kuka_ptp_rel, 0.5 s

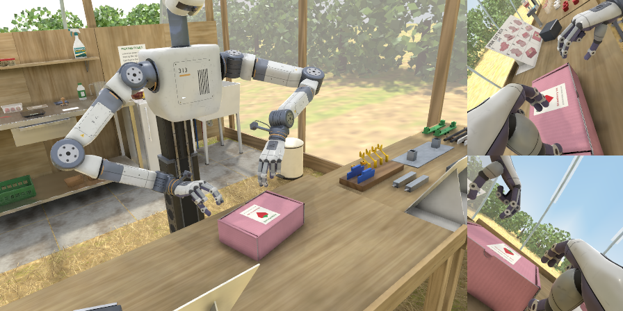R joints 20 55 -86 116 -77 -58 118, 419 -140 114, 71 25 -66, 62 22 75, 63, tips 15 8 124, 23 85 126, 6 86 125, -10 40 66, -22 39 60. L joints 70 48 -97 115 57 -35 15, 461 67 161, 5 -7 -100, -46 88 -8, 63, tips 15 -8 124, 23 -86 125, 6 -86 125, -10 -40 66, -21 -39 59. Torso joints 819. Base. Camera 1262 -624 669, -77 53 -36, 59 81 -7

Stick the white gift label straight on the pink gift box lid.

R: PTP_REL {A1 8.47, A2 19.42, A3 5.13, A4 4.95, A5 5.20, A6 21.13, A7 11.49}
R: GRIP(62.6)
L: PTP_REL {A1 -4.55, A2 20.86, A3 5.80, A4 10.20, A5 -6.91, A6 4.50, A7 10.07}
L: GRIP(63.0)
